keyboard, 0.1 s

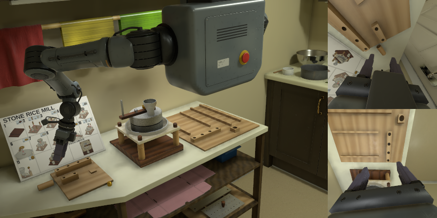R 138 504 1497, 1 100 0, 73 0 -68, 78. L -484 642 1131, -32 92 -23, 1 -25 -97, 47. Base. Camera 776, -2 37 93, 100 6 0

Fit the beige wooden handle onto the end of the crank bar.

L> a9 f9 s2 i2 q7 j3
